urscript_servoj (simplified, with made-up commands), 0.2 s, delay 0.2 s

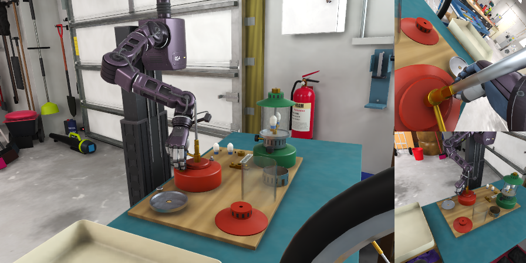R joints 22 72 -50 95 30 -76 112, 391 -484 914, 0 0 -100, 21 -98 0, 19, tips 12 26 104, 20 57 105, 5 58 105, -8 34 48, -18 34 43. Torso joints 803. Base. Camera 862 -1260 1281, -45 85 -28, 89 46 -4
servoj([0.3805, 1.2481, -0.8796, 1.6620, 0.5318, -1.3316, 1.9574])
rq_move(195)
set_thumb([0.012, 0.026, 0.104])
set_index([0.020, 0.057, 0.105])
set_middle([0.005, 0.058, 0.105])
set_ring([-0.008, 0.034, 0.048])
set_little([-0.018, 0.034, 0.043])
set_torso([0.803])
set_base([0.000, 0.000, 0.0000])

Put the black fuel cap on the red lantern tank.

servoj([0.3278, 1.3319, -0.9030, 1.7089, 0.4940, -1.1195, 1.8252])
rq_move(177)
set_thumb([0.012, 0.022, 0.105])
set_index([0.020, 0.060, 0.106])
set_middle([0.005, 0.061, 0.106])
set_ring([-0.008, 0.034, 0.049])
set_little([-0.018, 0.034, 0.044])
